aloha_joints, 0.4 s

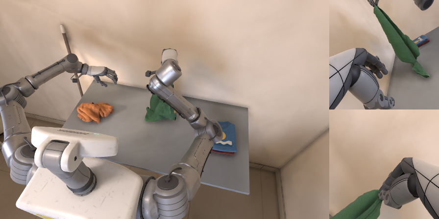R joints 60 29 -27 122 19 -99 46, 684 -97 472, 49 8 -87, 85 14 50, 0, tips 19 50 131, 19 62 136, 6 58 135, -11 55 132. L joints 61 66 -56 84 137 -50 -63, 706 254 244, 13 -40 -91, -28 86 -42, 53, tips 13 -16 134, 25 -85 135, 7 -85 136, -11 -86 131. Torso joints 824. Base. Camera -73 -248 1104, 60 13 -79, 22 -98 1
[1.067, 1.157, -0.970, 1.467, 2.386, -0.878, -1.093, 0.51, 0.013, -0.016, 0.134, 0.025, -0.085, 0.135, 0.007, -0.085, 0.136, -0.011, -0.086, 0.131, 1.055, 0.507, -0.472, 2.123, 0.338, -1.731, 0.810, 0.00, 0.019, 0.050, 0.131, 0.019, 0.062, 0.136, 0.006, 0.058, 0.135, -0.011, 0.055, 0.132, 0.824, 0.000, 0.000, 0.000]

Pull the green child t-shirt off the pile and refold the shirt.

[1.067, 1.157, -0.970, 1.467, 2.386, -0.878, -1.093, 0.51, 0.013, -0.016, 0.134, 0.025, -0.085, 0.135, 0.007, -0.085, 0.136, -0.011, -0.086, 0.131, 1.055, 0.507, -0.472, 2.123, 0.338, -1.731, 0.810, 0.00, 0.022, 0.075, 0.118, 0.021, 0.040, 0.126, 0.006, 0.050, 0.130, -0.011, 0.055, 0.132, 0.824, 0.000, 0.000, 0.000]
